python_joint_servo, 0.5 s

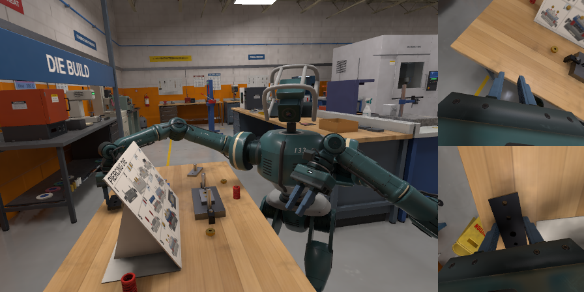R joints -50 131 19 52 -46 79 114, 497 -568 25, -1 -1 -100, -75 66 0, 50. L joints 73 44 -42 135 -107 99 47, 409 121 117, 56 -33 -76, -51 -86 -1, 29. Torso joints 266. Base. Camera 1029 275 445, -82 -52 -23, -53 85 -4
right.servo_j([-0.878, 2.279, 0.326, 0.903, -0.811, 1.383, 1.981])
right.gripper.move(0.050)
left.servo_j([1.266, 0.776, -0.739, 2.356, -1.874, 1.722, 0.814])
left.gripper.move(0.029)
torso.move(0.266)
base.move(0.000, 0.000, 0.000)

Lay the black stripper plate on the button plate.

right.servo_j([-0.333, 2.103, 0.114, 1.367, -1.030, 1.448, 2.285])
right.gripper.move(0.040)
left.servo_j([1.264, 0.779, -0.738, 2.359, -1.875, 1.721, 0.815])
